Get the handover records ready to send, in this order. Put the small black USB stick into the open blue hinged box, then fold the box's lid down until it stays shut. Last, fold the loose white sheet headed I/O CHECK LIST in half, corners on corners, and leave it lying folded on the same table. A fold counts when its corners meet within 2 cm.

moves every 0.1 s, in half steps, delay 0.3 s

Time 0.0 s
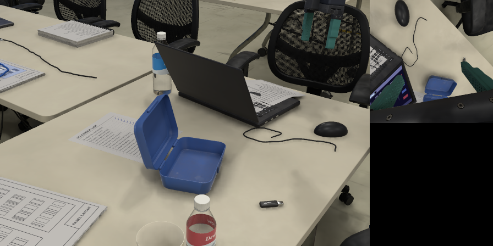C528 R589598543491598484527487405110e694465539

hold
R495504491501490503500
R489510475503476508497
R482516461506464511500
R480520456507458514500
R479520453507456514500
R479520453507454514497
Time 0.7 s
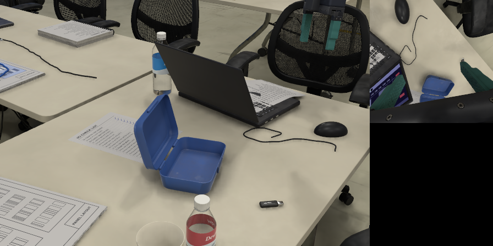C528 R588599541490598484535488407107e693465538

R478520453509454515500
R478522453509454515500
R478524453509454515500
R479524453509454513497
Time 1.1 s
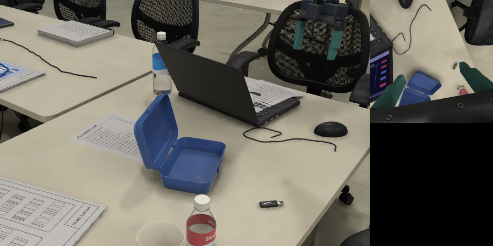C528 R585603534486598485558496418104e691466537

R479526453509454513500
R479526455509456513500
R480528458509456513500
R480528456511456514496
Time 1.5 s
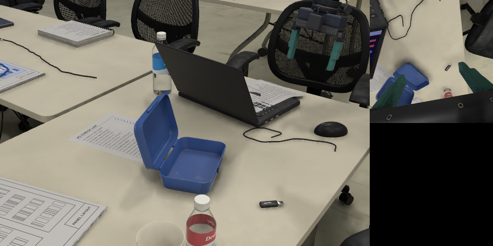C528 R581607526482597486577505436101e686467535

R480528456511454514500
R480528456511454514500
R480530458511454514500
R481530459513456515497
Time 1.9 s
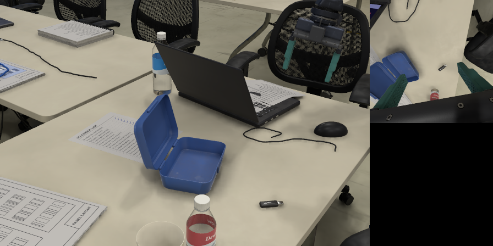C528 R578611519478597487590515459097e682468532

R481532459513456515500
R481532459514456513500
R481532459514456513500
R481532459514456513497
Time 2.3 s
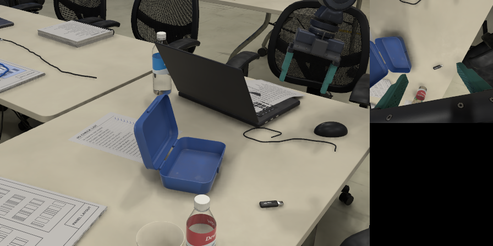C528 R574616512474596488596524484094e676469530

R481532459516456514500
R481534460516456514500
R481536460517456512500
R482536463517458512497
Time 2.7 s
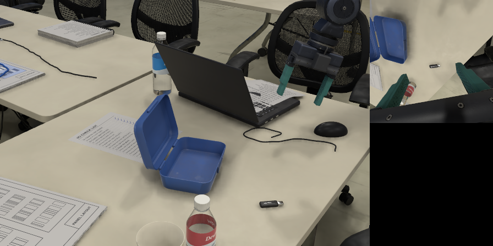C528 R571622505470595488594531511091e670471528

R482536461517456512500
R484536462518456513500
R483538464518456513500
R483538464518458513496
